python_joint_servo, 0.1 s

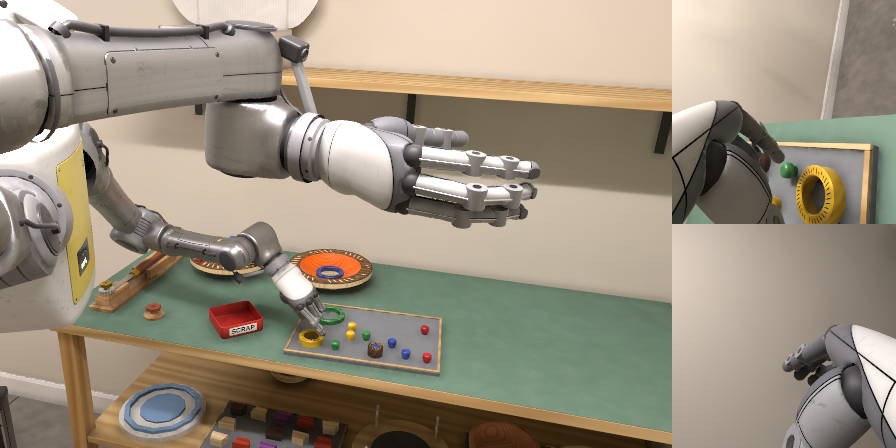R joints 13 119 11 128 -138 80 5, 552 -478 636, 100 -1 0, -1 -99 -13, 104, tips 9 -10 133, 25 112 135, 7 113 135, -11 113 131. L joints 11 46 -36 121 35 -51 -25, 562 225 61, 43 13 -89, -36 93 -4, 48, tips 11 -7 134, 16 -95 136, 7 -47 80, -11 -43 71. Torso joints 848. Base. Camera 285 -930 749, 26 90 -34, 96 -26 4
right.servo_j([0.233, 2.068, 0.192, 2.239, -2.411, 1.389, 0.083])
right.gripper.move(0.104)
right.move_thumb(0.009, -0.010, 0.133)
right.move_index(0.025, 0.112, 0.135)
right.move_middle(0.007, 0.113, 0.135)
right.move_ring(-0.011, 0.113, 0.131)
left.servo_j([0.197, 0.810, -0.622, 2.108, 0.603, -0.890, -0.442])
left.gripper.move(0.048)
left.move_thumb(0.011, -0.007, 0.134)
left.move_index(0.016, -0.095, 0.136)
left.move_middle(0.007, -0.047, 0.080)
left.move_ring(-0.011, -0.043, 0.071)
torso.move(0.848)
base.move(0.000, 0.000, 0.000)

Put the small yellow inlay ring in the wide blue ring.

right.servo_j([0.233, 2.069, 0.193, 2.239, -2.411, 1.389, 0.083])
left.servo_j([0.189, 0.797, -0.631, 2.083, 0.592, -0.869, -0.454])
left.move_thumb(0.012, -0.007, 0.134)
left.move_index(0.017, -0.095, 0.136)
